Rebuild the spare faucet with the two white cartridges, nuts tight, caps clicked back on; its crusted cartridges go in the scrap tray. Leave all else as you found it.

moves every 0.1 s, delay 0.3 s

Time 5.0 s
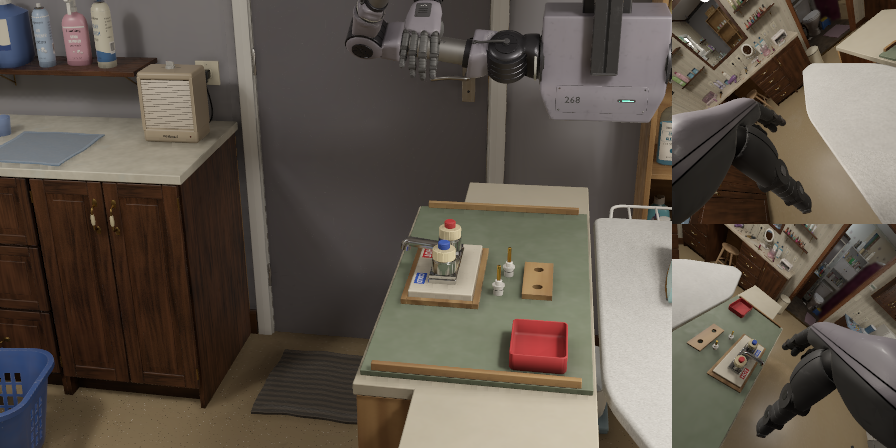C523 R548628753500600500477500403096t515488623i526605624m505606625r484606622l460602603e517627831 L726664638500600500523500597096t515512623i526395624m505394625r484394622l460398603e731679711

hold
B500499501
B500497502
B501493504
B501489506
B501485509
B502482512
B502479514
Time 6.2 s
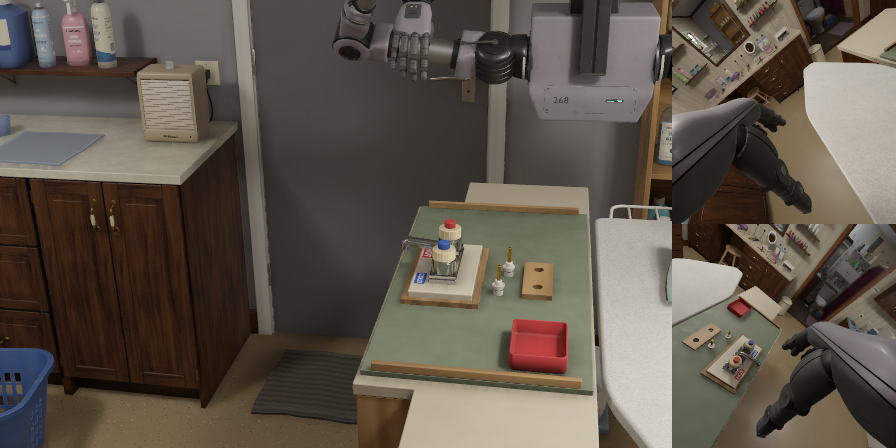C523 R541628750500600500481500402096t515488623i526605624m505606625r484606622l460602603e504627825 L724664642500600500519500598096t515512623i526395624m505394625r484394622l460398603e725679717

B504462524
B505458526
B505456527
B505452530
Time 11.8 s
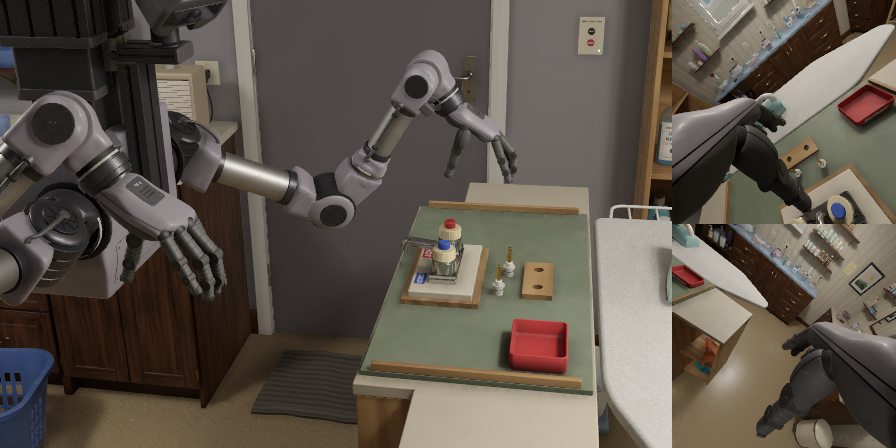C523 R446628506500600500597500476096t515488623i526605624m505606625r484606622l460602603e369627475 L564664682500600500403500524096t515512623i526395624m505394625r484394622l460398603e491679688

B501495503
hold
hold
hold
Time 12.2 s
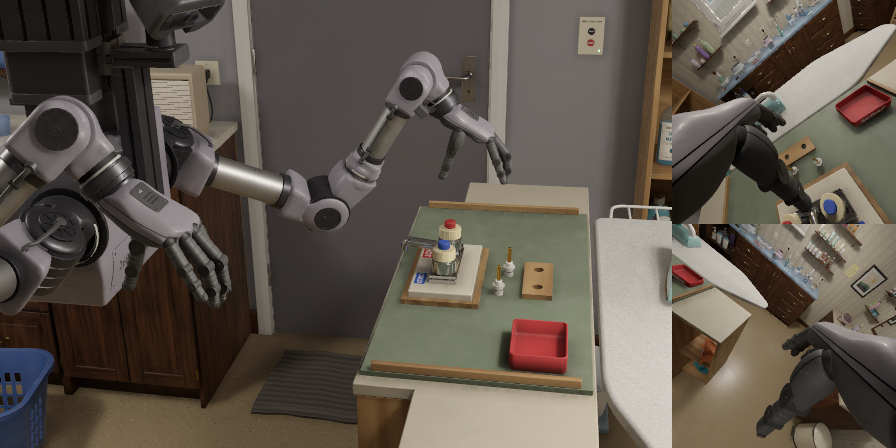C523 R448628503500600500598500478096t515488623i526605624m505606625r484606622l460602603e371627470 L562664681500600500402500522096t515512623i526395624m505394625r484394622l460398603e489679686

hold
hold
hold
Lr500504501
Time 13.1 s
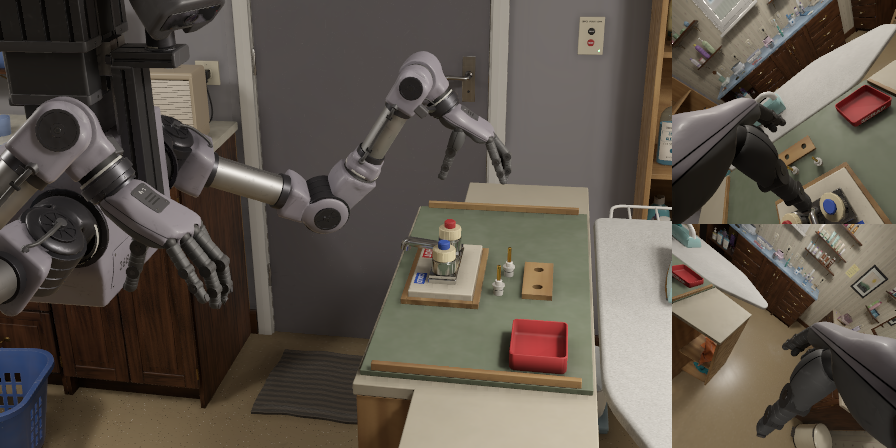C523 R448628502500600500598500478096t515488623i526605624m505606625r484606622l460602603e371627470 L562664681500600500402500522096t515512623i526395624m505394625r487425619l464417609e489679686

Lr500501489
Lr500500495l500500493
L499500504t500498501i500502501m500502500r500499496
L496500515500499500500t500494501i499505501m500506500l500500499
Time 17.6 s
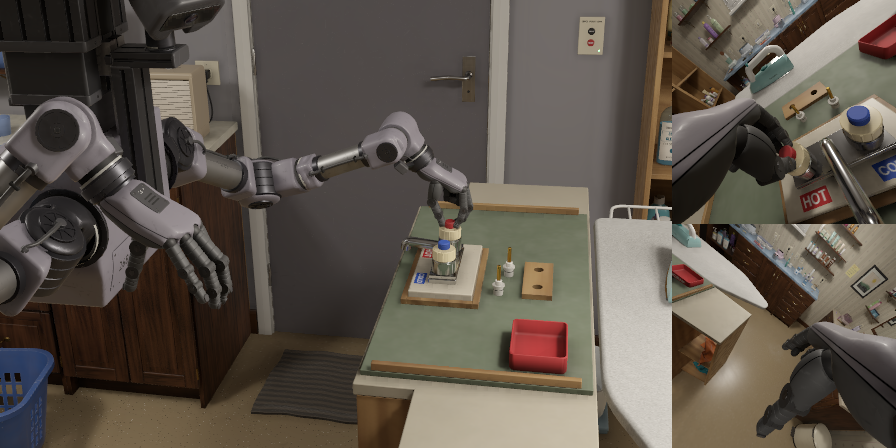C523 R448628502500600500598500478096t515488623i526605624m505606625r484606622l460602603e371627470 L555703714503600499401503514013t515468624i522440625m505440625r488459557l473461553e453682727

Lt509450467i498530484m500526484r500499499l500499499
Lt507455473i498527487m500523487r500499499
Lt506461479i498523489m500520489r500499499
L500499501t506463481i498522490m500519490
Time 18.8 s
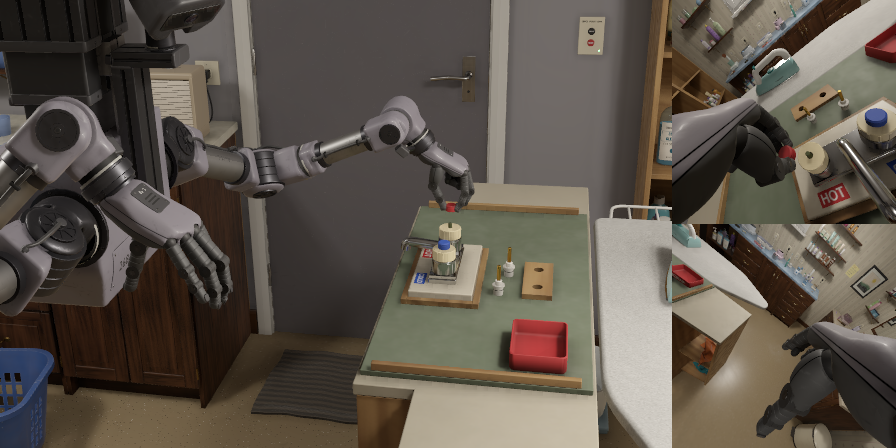C523 R448628502500600500598500478096t515488623i526605624m505606625r484606622l460602603e371627470 L557695724503600499402503517014t514469623i522440625m505440625r488457555l472460551e456675729

L503546517
L502547510
L501543505
L500537502
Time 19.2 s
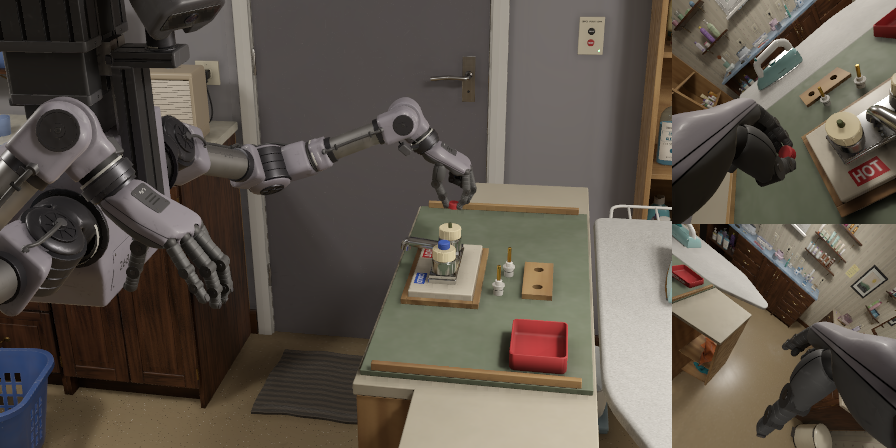C523 R448628502500600500598500478096t515488623i526605624m505606625r484606622l460602603e371627470 L560706737503600499403503522013t514468623i522441625m505440625r488457556l472460551e458677726

L500528501t510455473i498526487m500523487r500500499
L500518500t508461480i498522490m500520490
L500509500t508463481i498521490m500519490
Lt507462481i498522490
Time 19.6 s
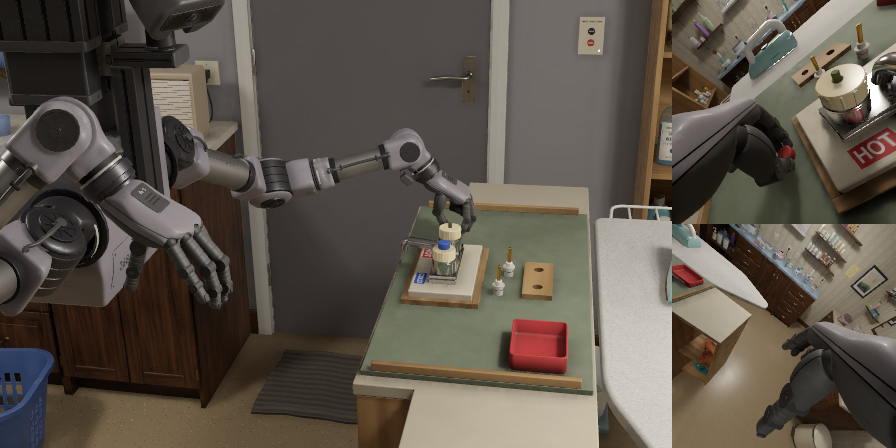C523 R448628502500600500598500478096t515488623i526605624m505606625r484606622l460602603e371627470 L560723739503600499403503522013t513468623i522441625m505439625r488457556l472460551e459682723

Lt507460479i498523490m500520490
Li498523489
hold
Lt507456474i498526487m500522487
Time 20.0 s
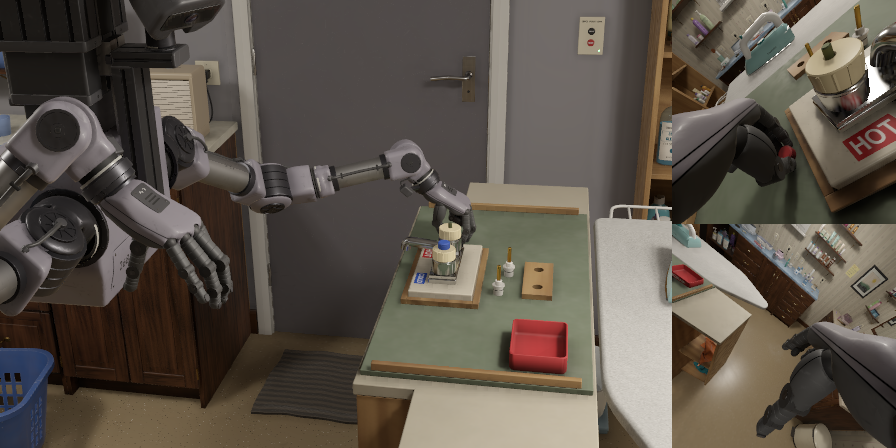C523 R448628502500600500598500478096t515488623i526605624m505606625r484606622l460602603e371627470 L560726740503600500403503522014t515469623i522440625m505440625r488457555l472460551e459683722

hold
Lt506462481i498523490m500519490
Lt504471487i499517493m500514493
Lt501489497i500506498m500505498
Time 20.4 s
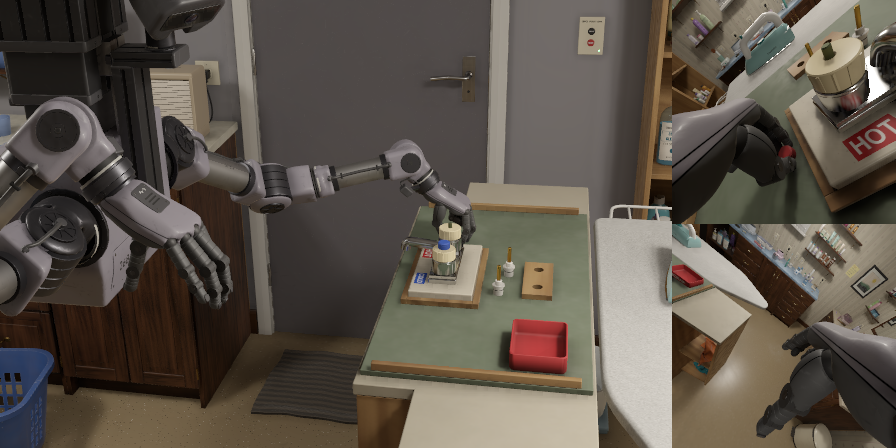C523 R448628502500600500598500478096t515488623i526605624m505606625r484606622l460602603e371627470 L560726740503600500403503522013t515468623i522440625m505440625r488457555l472460551e459683722

Lt500500499i500499500m500500501
Lt500500499m500499500
Lt501500500
L500501500t500499500i500499500m500499499
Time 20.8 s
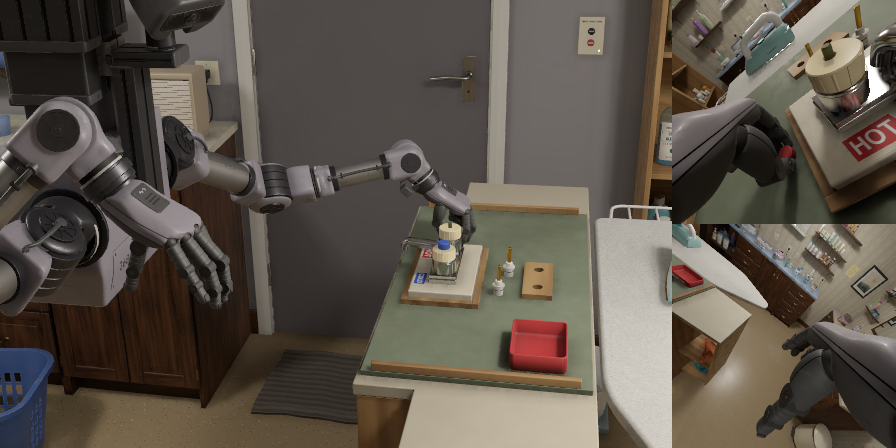C523 R448628502500600500598500478096t515488623i526605624m505606625r484606622l460602603e371627470 L560726740503600500403503522016t515470623i522439625m505439625r488457555l472460551e459683722

L500500500t500501500i500497500m500497500
L500497500t500505501i501493500m500493500r500501503l500501502
L500491500t500509501i501489499m500490500r500503506l501502505
L500479499t500510501i501489500m500490500r500503507l501503506
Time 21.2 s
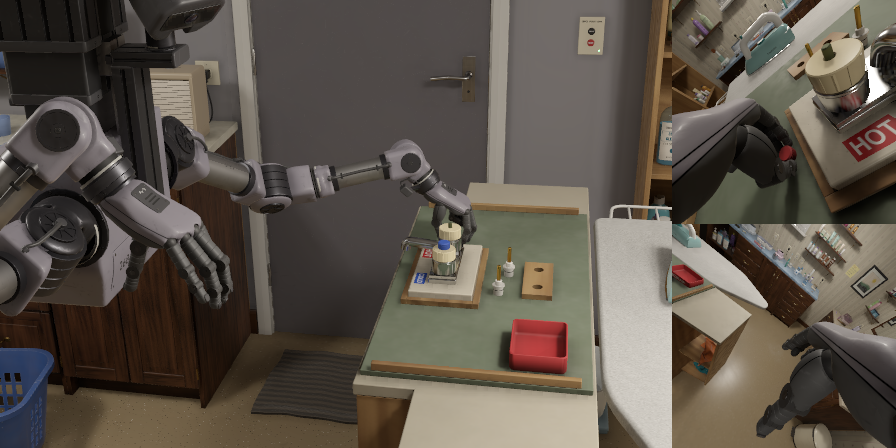C523 R448628502500600500598500478096t515488623i526605624m505606625r484606622l460602603e371627470 L560726740503600500403503522019t515471623i522437626m505437625r488457555l472460551e459683722

L500468498t500510500i501490500m500490500r500502506l500501505
L499458495t500510500i501491500m500490500r500500505l500500504
L498453489t500510500i501491500m500490500
L496457478500500501500
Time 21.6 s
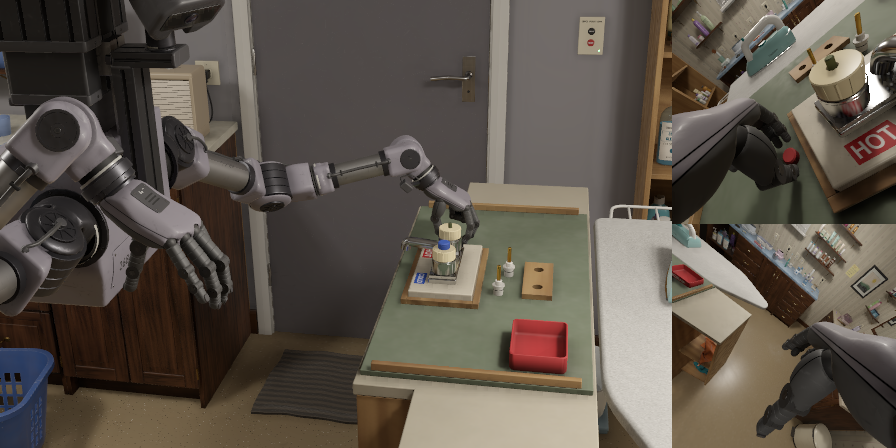C523 R448628502500600500598500478096t515488623i526605624m505606625r484606622l460602603e371627470 L560720739503600500403503522040t515481624i523425625m505426625r489460562l473462556e458681724

L495465468t500503500m500497500
L494479459500501502500
L493493458
L494499462499500502500
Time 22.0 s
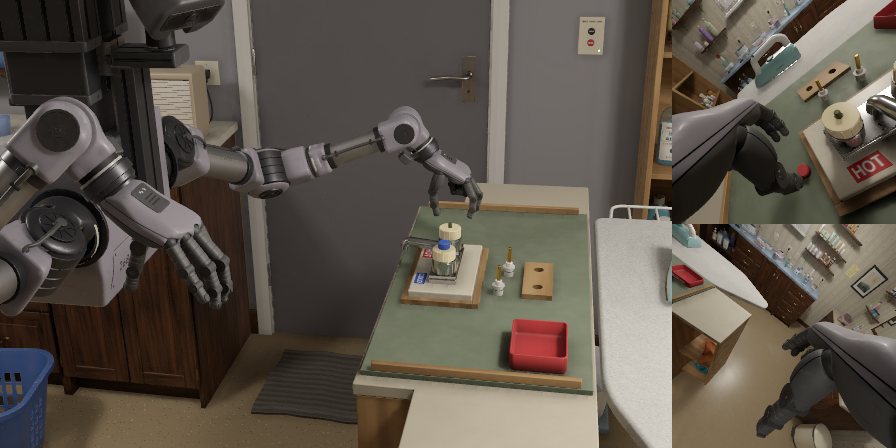C523 R448628502500600500598500478096t515488623i526605624m505606625r484606622l460602603e371627470 L559702732503600500403502522061t515491624i524415625m505415625r489460566l473462559e457676728

L495500472
L498500485
hold
hold
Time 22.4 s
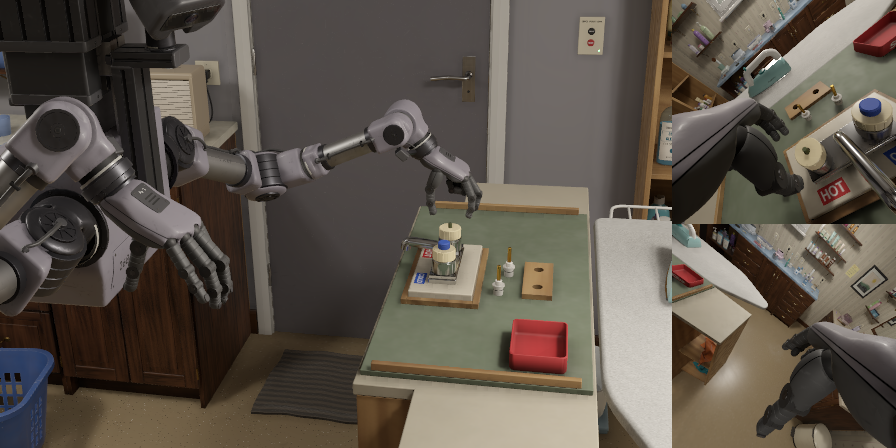C523 R448628502500600500598500478096t515488623i526605624m505606625r484606622l460602603e371627470 L556698717500600500403500522062t515492624i524415625m505415625r489460566l473462559e456680726

hold
hold
L500511500t500496500i500504500m500503500
L500522500t500494500i500505500m500505500
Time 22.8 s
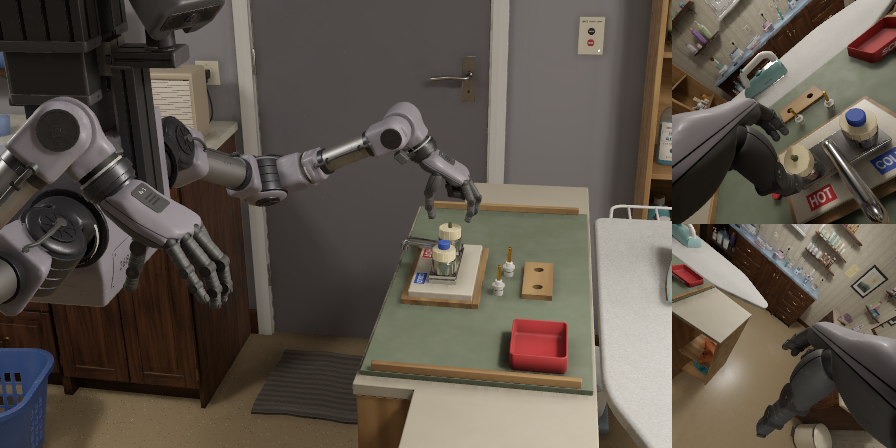C523 R448628502500600500598500478096t515488623i526605624m505606625r484606622l460602603e371627470 L555698714500600500403500523062t515492624i524415625m505415625r489460566l473462559e456680726

L499529499i500505500m500505500
L500527500t500495500i500505500m500505500
L500522500t500496500i500505500m500505500
L500517500t500496500i500505500m500505500
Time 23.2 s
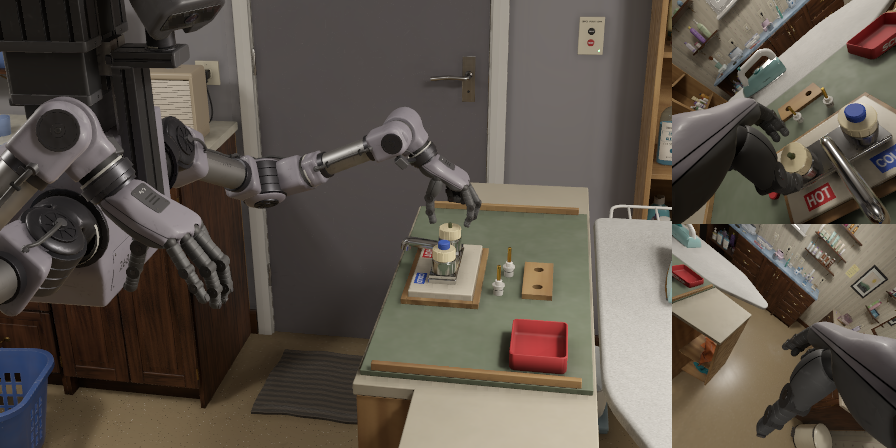C523 R448628502500600500598500478096t515488623i526605624m505606625r484606622l460602603e371627470 L555704714500600500403500523054t515487624i524419625m505418625r489460566l473462559e454683725

L500509500t500496500i500505500m500505500
Lt500499500i500501500m500501500
Lt501491499i500503499m500503499r500500499l500500499
Lt502483497i499507499m500507498r500500497l500500497
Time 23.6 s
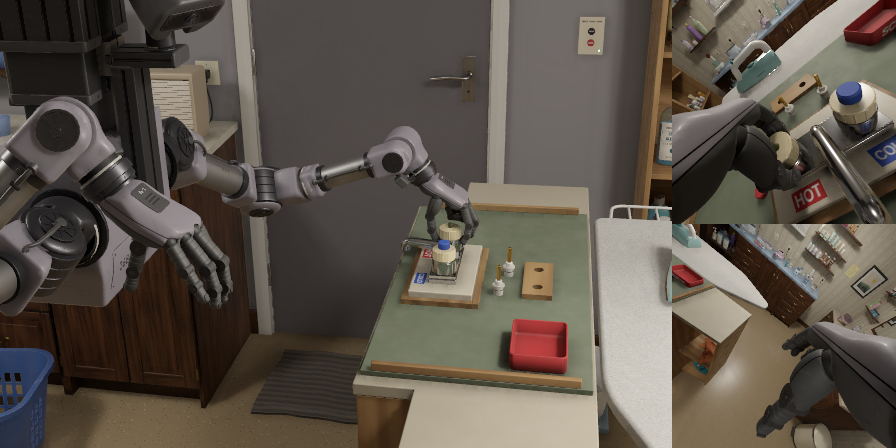C523 R448628502500600500598500478096t515488623i526605624m505606625r484606622l460602603e371627470 L555713714500600500403500523045t515484624i523424625m505424625r489460566l473462559e453686723

Lt502478495i499510498m500510497
L500499500r500500497l500500498
L500491500t501478495i499512498m500511497r500500497l500500498
L500480500t501479496l500500498
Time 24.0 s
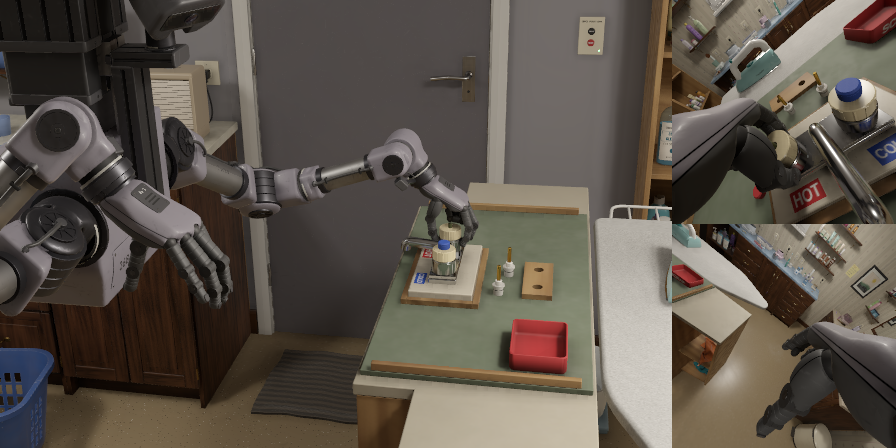C523 R448628502500600500598500478096t515488623i526605624m505606625r484606622l460602603e371627470 L555713714500600500403500523042t515482624i523425625m505425625r489460563l473462557e453686723

L501466500r500500497l500500498
L501457501
L505454506501499500500t503478495r500499497l500499498
L510455513500497500500
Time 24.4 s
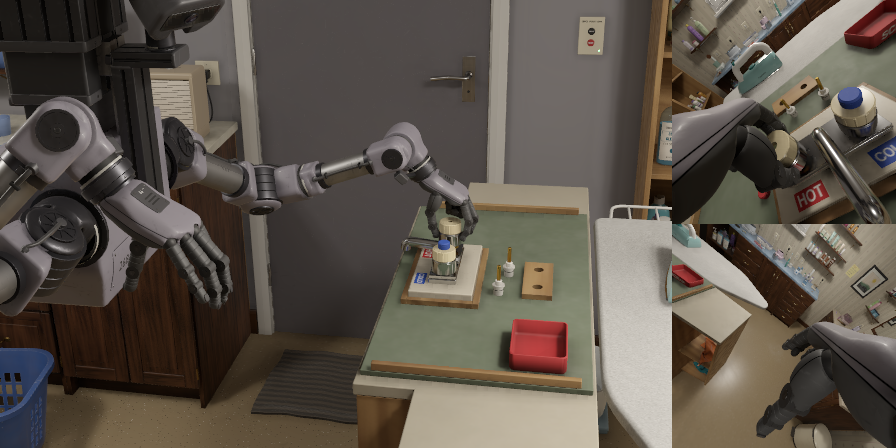C523 R448628502500600500598500478096t515488623i526605624m505606625r484606622l460602603e371627470 L555705714500600500403500523042t514482624i523425625m505425625r489460560l473462554e454683725

L521470524500493500500
L529487535500489501500r500499499l500499498
L533503539500486501500
L532513538501485500500
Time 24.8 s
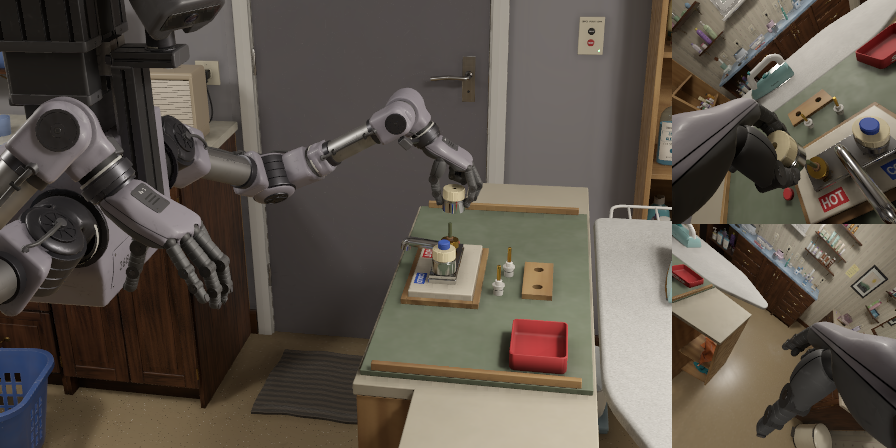C523 R448628502500600500598500478096t515488623i526605624m505606625r484606622l460602603e371627470 L560689720500600500402500518041t515482624i523426625m505425625r488459557l473461553e464678722

L527527531501489500500
L521540523501494500500
L514550516
L508552510502498499500
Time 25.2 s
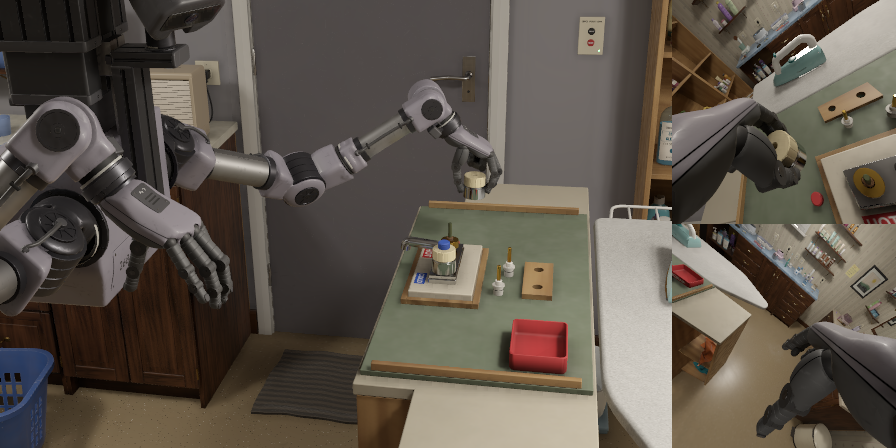C523 R448628502500600500598500478096t515488623i526605624m505606625r484606622l460602603e371627470 L573693734499600499400499500041t515482624i523426625m505425625r488458556l472460551e478674710

L504551505
L501545502
L500534501
L500522501
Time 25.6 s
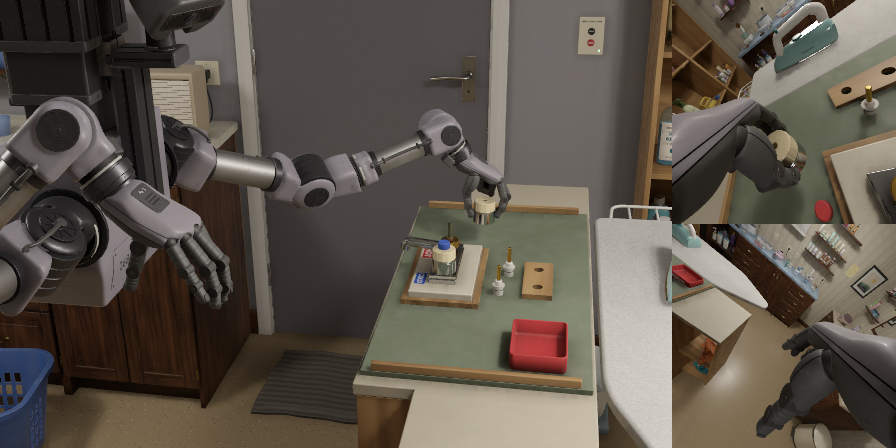C523 R448628502500600500598500478096t515488623i526605624m505606625r484606622l460602603e371627470 L577713739499600499400499496041t515482624i523426625m505425625r488458556l472460551e481675705

L500511500
hold
L500501500
hold
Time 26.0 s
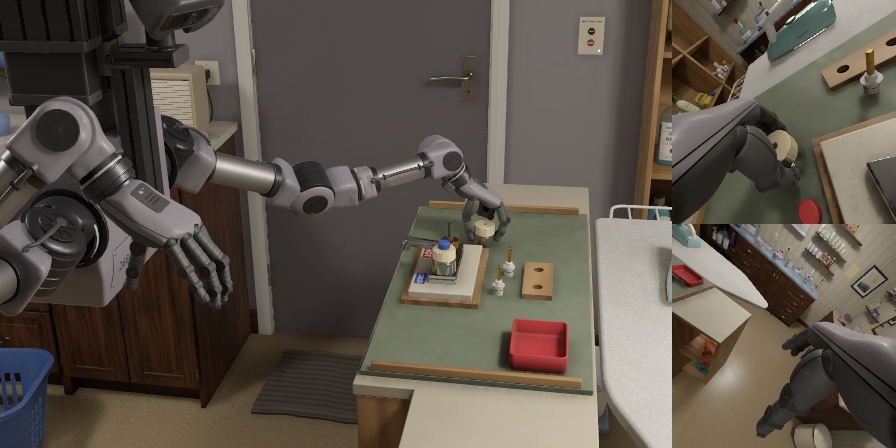C523 R448628502500600500598500478096t515488623i526605624m505606625r484606622l460602603e371627470 L577723739500600500400500496041t515482624i523426625m505425625r488458556l472460551e481677704

hold
Lt501483497i499508499m500508498r500499500
Lt500494500i500503500m500503500r500499500
Lt500501500i500499500m500499500r500501500
Lr500501500
Li500499500m500499500
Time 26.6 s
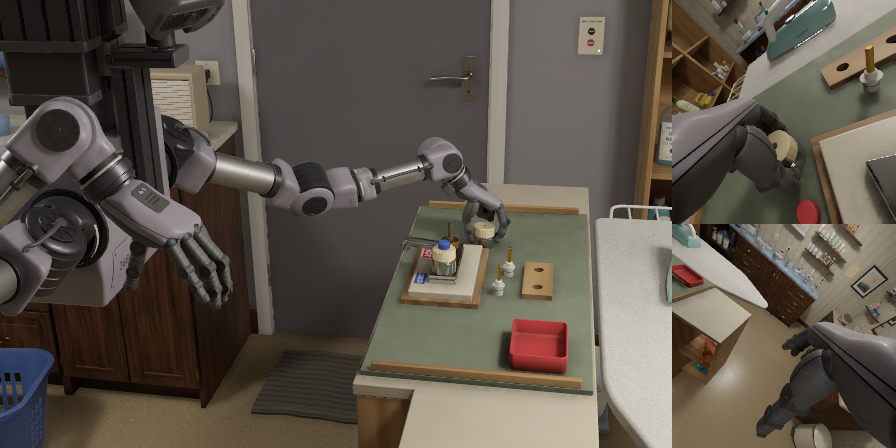C523 R448628502500600500598500478096t515488623i526605624m505606625r484606622l460602603e371627470 L577724739500600500400500496042t515482624i523426625m505425625r488457556l472460551e481678704

L500500500t501500500i500499500m500499500
L500496500t500502500i500497500m500497500
L500490500t500507500i501494500m500494500r500501503l500501502
L500479500t500506500r500501505l500501504
L498468498t500503500i500496500r500502506l500501504
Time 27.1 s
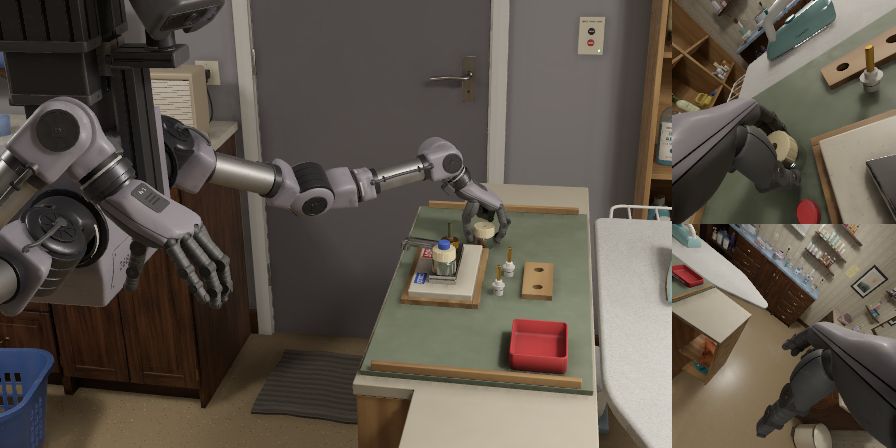C523 R448628502500600500598500478096t515488623i526605624m505606625r484606622l460602603e371627470 L577724739500600500400500496046t515484624i523424625m505423625r488458556l472460551e481678704

L494459493r500501506l500501505
L490456488500501500500l500501504
L488465485499505500500r500500503l500501504
L487477486499509501500
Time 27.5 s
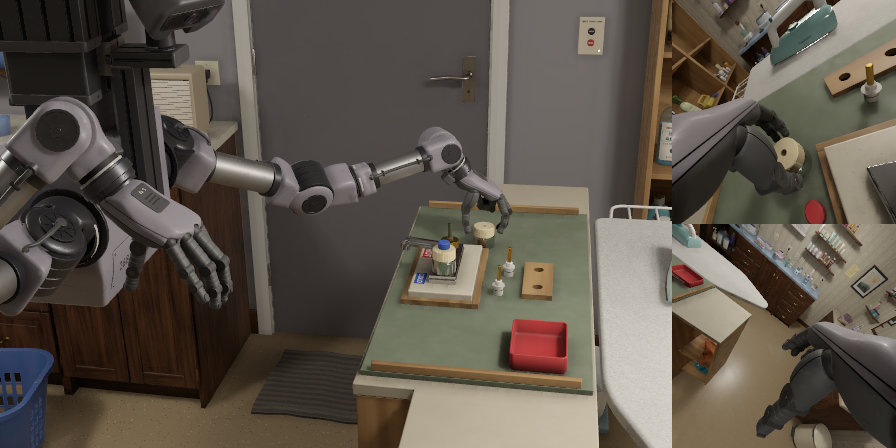C523 R448628502500600500598500478096t515488623i526605624m505606625r484606622l460602603e371627470 L577713738500600500400500496057t515490624i524418625m505417625r489460562l473461555e479677707

L489487488499513501500
L491493489500516500500
L492496490500517500500
L491497490500518500500
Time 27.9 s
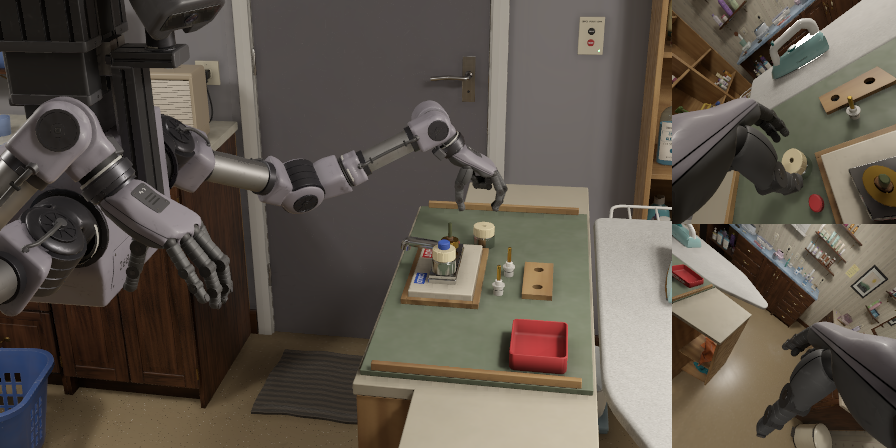C523 R448628502500600500598500478096t515488623i526605624m505606625r484606622l460602603e371627470 L571700733500600500400500505058t515490624i524417625m505417625r489460566l473463559e474678712

L491498490499517500500
L490499489499517500500
L488500486499517501500
L487500484500517501500
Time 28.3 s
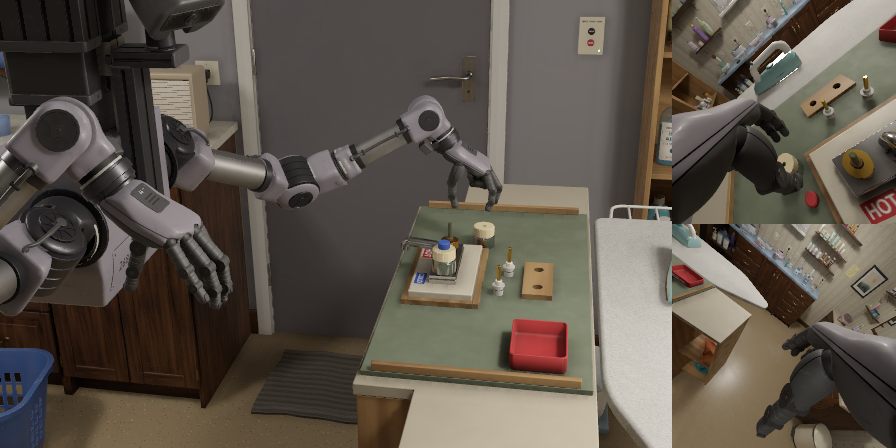C523 R448628502500600500598500478096t515488623i526605624m505606625r484606622l460602603e371627470 L568699729500600501404500529058t515490624i524417625m505417625r489460566l473463560e472677715

L486500483500517500500
L486500483499517500500
L486500485499517500500
L488499486500517500500
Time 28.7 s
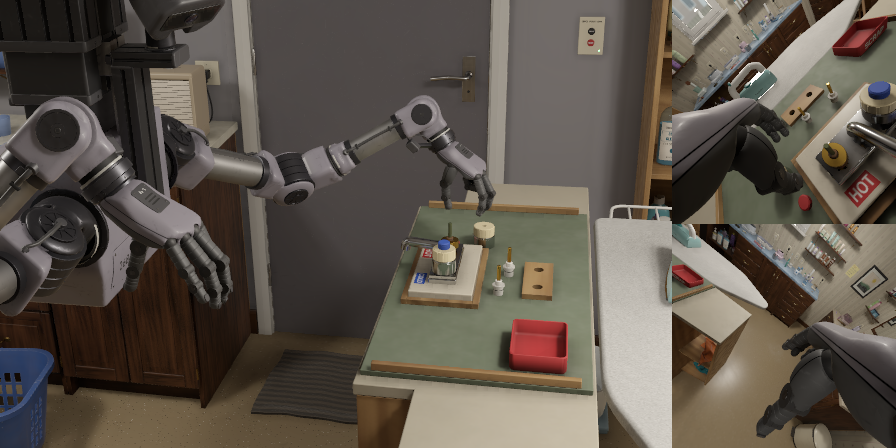C523 R448628502500600500598500478096t515488623i526605624m505606625r484606622l460602603e371627470 L563698723500600501415499552058t515490624i524417625m505417625r489460566l473463560e469677719

L490500487500513501500
L492500489499508501500
L494501494499504500500
hold
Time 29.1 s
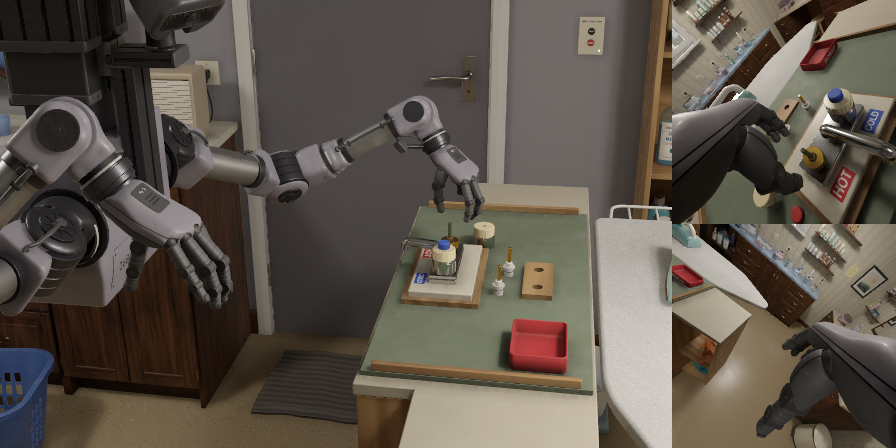C523 R448628502500600500598500478096t515488623i526605624m505606625r484606622l460602603e371627470 L557698717500600501429500571058t515490624i524417625m505417625r489460566l473463560e467676720

L500500500
hold
hold
hold
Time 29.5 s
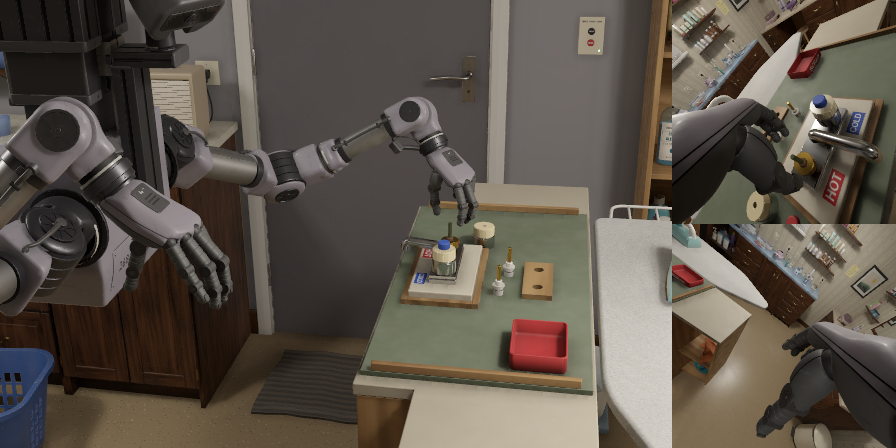C523 R448628502500600500598500478096t515488623i526605624m505606625r484606622l460602603e371627470 L555699714500600500433500574057t515490624i524417625m505417625r489460566l473463560e465677721

L500511500t500496500i500504500m500504500
L500522500t500495500i500505500m500505500
L499530500t500495500i500505500m500505500
L500528500t500496500i500505500m500505500
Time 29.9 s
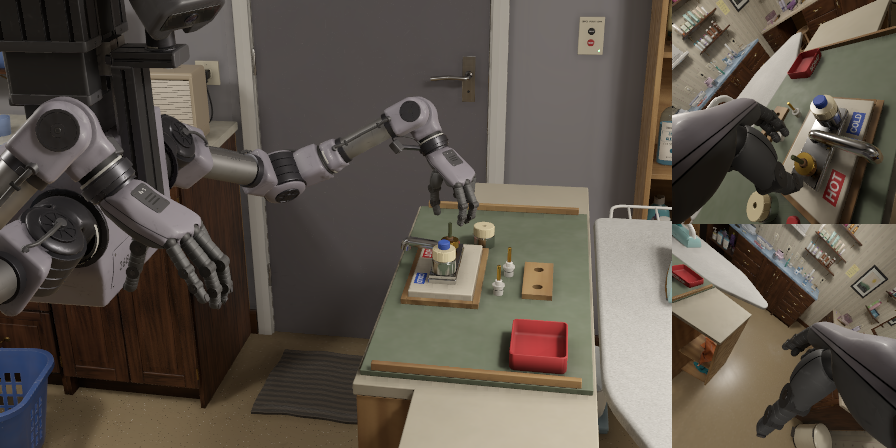C523 R448628502500600500598500478096t515488623i526605624m505606625r484606622l460602603e371627470 L555700714500600500433500574056t515489624i524418625m505418625r489460566l473463560e465677721

L500523500t500496500i500505500m500505500
L500518500t500496500i500505500m500505500
L500509500t500496500i500505500m500505500
Lt500496500i500505500m500505500
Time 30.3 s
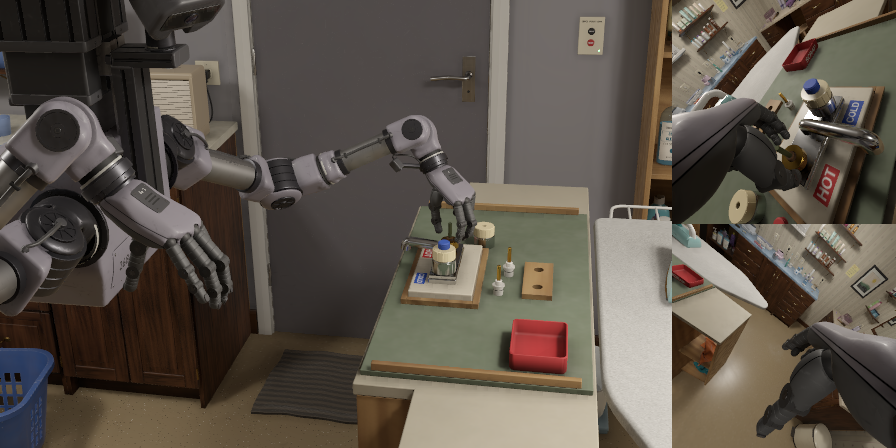C523 R448628502500600500598500478096t515488623i526605624m505606625r484606622l460602603e371627470 L555711714500600500433500574043t515483624i523425625m505425625r489460566l473463560e463681720

Lt500496500i500505500m500505500
Lt500495500i500502500m500505500
Lt501490498i500505499m500505498
Lt503468489i499516495m500515493r500499498l500500498
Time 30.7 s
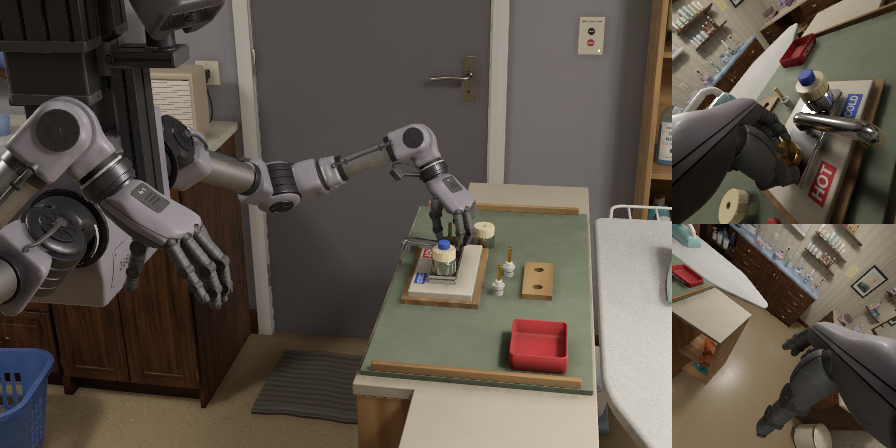C523 R448628502500600500598500478096t515488623i526605624m505606625r484606622l460602603e371627470 L555714714500600500433500574033t515479625i522430626m505431626r489460566l473463560e463682720

Lt507450475i498527490m500524488r500500497
L500500500500499500500t508446469i498530487m500527485r500500497l500500497
L500499500500491500500t509446468i497532486m500529485r500500497
L500499500500481500500r500500497l500500498
L500500500500473500500i497532487r500500497l500500498
L500500500500469500500r500500497l500500498
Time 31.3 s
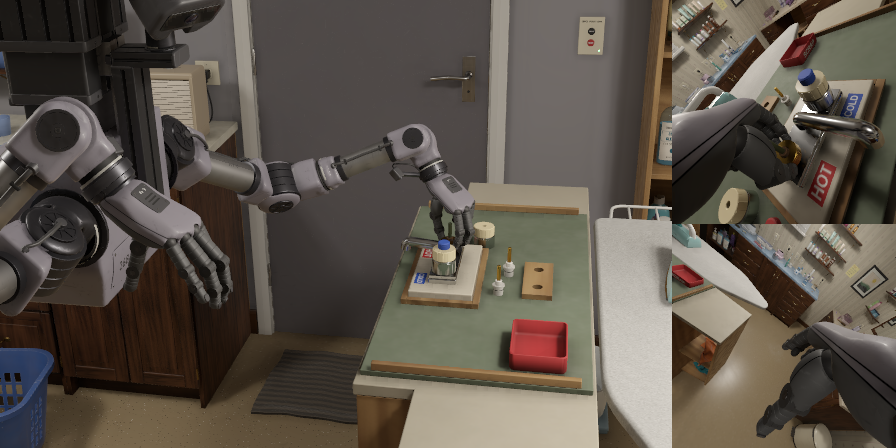C523 R448628502500600500598500478096t515488623i526605624m505606625r484606622l460602603e371627470 L555714714500600500430500571028t513475624i522432625m505432625r489460562l473463557e462682721

L500500500500468500500
L500500500500468500500r500499498l500499498
L500500500500468500500
L500500500500469500500
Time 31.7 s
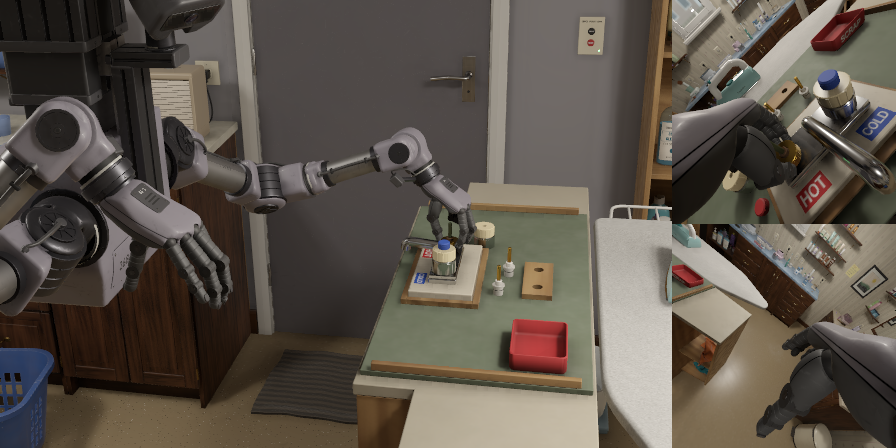C523 R448628502500600500598500478096t515488623i526605624m505606625r484606622l460602603e371627470 L555714714500600500407500536028t512475624i522432625m505432625r489460559l473463554e454685724

L500499500500480500500t512447468r500499498l500499498
hold
hold
L500500500
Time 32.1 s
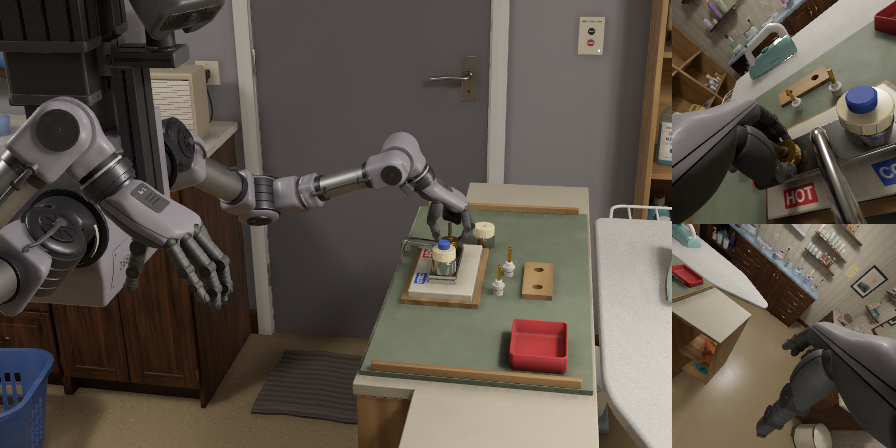C523 R448628502500600500598500478096t515488623i526605624m505606625r484606622l460602603e371627470 L555714714500600500400500497028t512475624i522432625m505432625r488459557l473461552e453691720

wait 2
Lt506469489i499517495m500516494l500499500
Lt500499500i500501500m500501500l500500501
Lt500501500i500499500m500499500l500501500
L500500500500502500500
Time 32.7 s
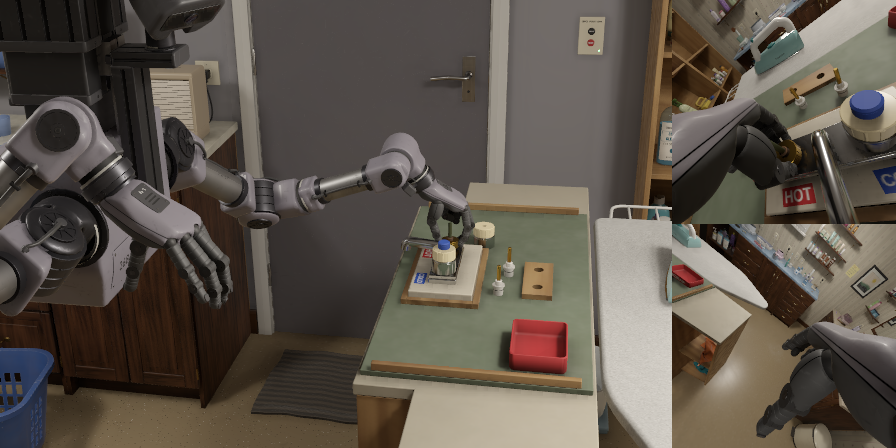C523 R448628502500600500598500478096t515488623i526605624m505606625r484606622l460602603e371627470 L555714714500600500400500497028t513475624i522431626m505432625r488458556l472461551e453691720

L500499500500514500500i500499500l500500499
L502499503500525500500t500500499m500500499
L510498515500521500500t500503499i500496499m500496499r500500501l500500501
L517498519500509500500t501505500i501495500m500493500r500501505l500501504
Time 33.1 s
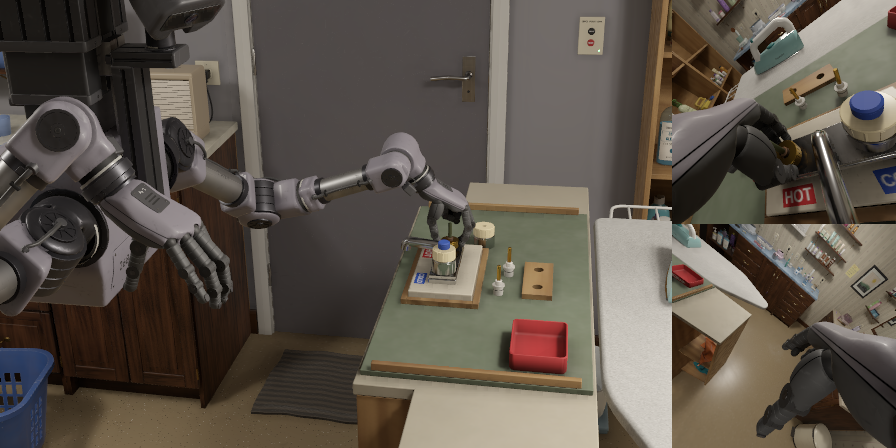C523 R448628502500600500598500478096t515488623i526605624m505606625r484606622l460602603e371627470 L555713714500600500400500500033t513478624i523429626m505430626r488458556l473461551e453689721

L510499492i500497500m500496501r500501505l500501505
L495500465t501500501i500501500r500501505l500501505
L479502470t502497501m500502500r500501505l500500504
L473502494t506490501r500501505l500500503
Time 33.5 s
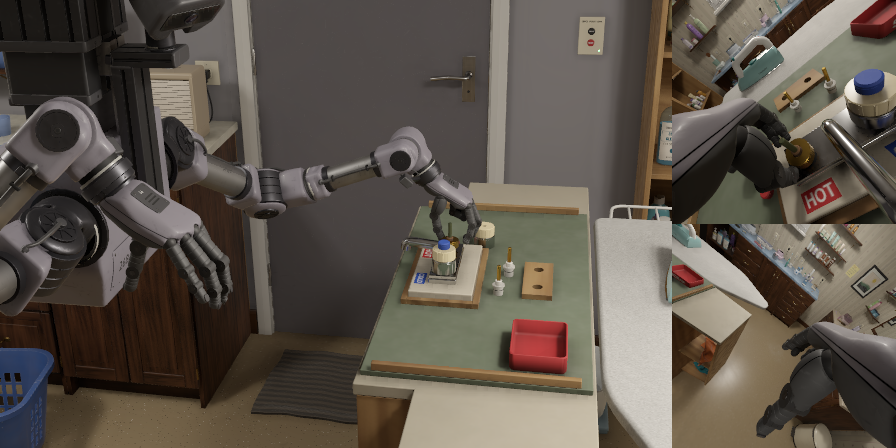C523 R448628502500600500598500478096t515488623i526605624m505606625r484606622l460602603e371627470 L560713719500600500403500523042t514482624i523425626m505425625r488459559l473462553e458687719

L484500527t503494500r500500502l500500502
L500501541t501498500r500500502
L517501532m500509498r500500501
L524501507i499509499
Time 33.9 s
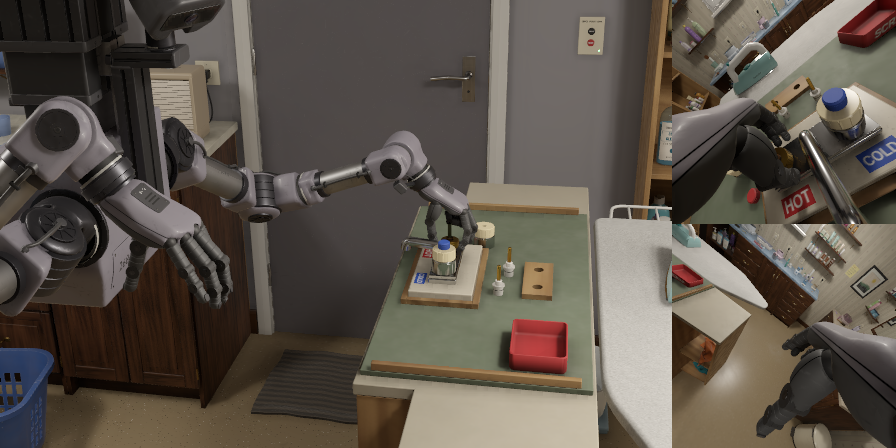C523 R448628502500600500598500478096t515488623i526605624m505606625r484606622l460602603e371627470 L552713712500600500403500523042t515480625i523426625m505420626r489460565l473462558e449684727

L517500472i500503500m500501500
L498500455i500501500
L480501469i500499500
L474501493t506491499
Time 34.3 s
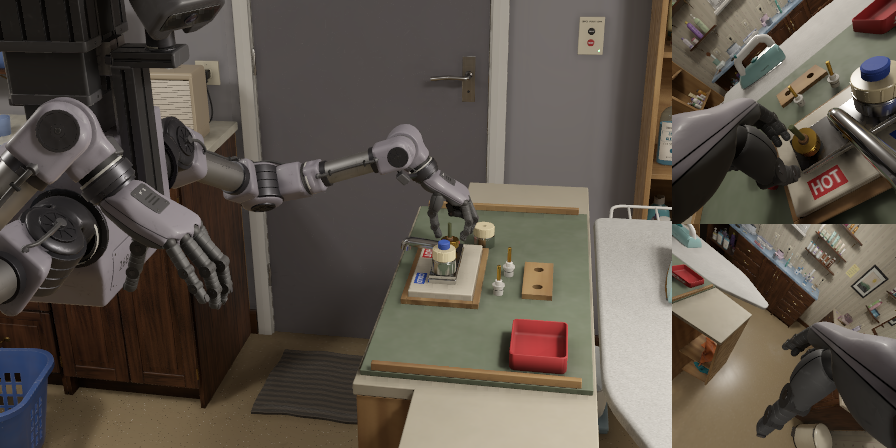C523 R448628502500600500598500478096t515488623i526605624m505606625r484606622l460602603e371627470 L559713720500600499403500523037t515479625i523427625m505427625r489460566l473462559e458687720

L485500527
L501500542t500499500
L517501533t500501500m500509498
L524501507i499508499
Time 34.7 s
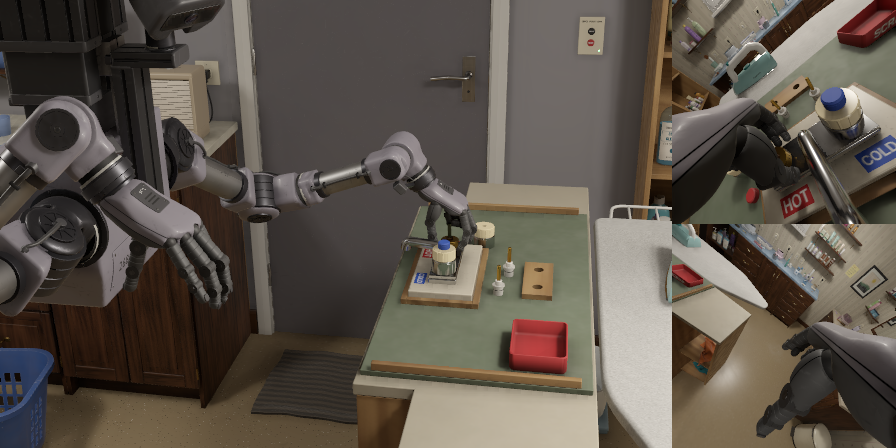C523 R448628502500600500598500478096t515488623i526605624m505606625r484606622l460602603e371627470 L552713712500600500403500523041t515479624i523427625m505420626r489460566l473462559e449684727

L516500472m500500501
L499500455i500501500m500499500
L480501470i500499500m500499500
L475500493t506491500
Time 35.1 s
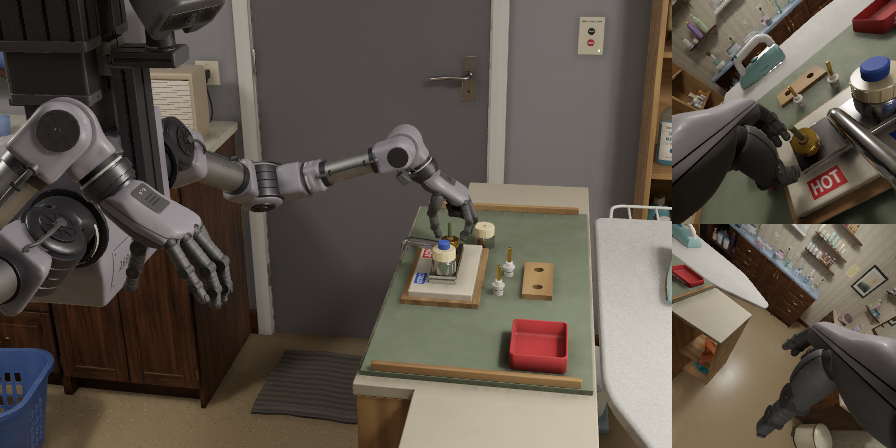C523 R448628502500600500598500478096t515488623i526605624m505606625r484606622l460602603e371627470 L559713720500600499403500523037t515479624i523427625m505428625r489460566l473462559e458687720

L484500527
L501500542t500499500
L517501532i500503500m500510498
L525501507i499509500
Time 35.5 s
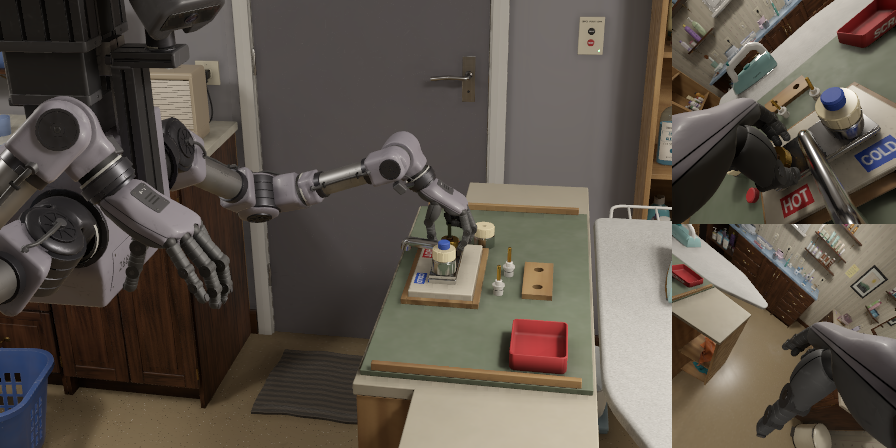C523 R448628502500600500598500478096t515488623i526605624m505606625r484606622l460602603e371627470 L552713712500600500403500523042t515480624i523426625m505420626r489460566l473462559e449684727

L517500472i500503500m500501500
L499500455m500499501
L480500469
L474500493t507491500i500499500
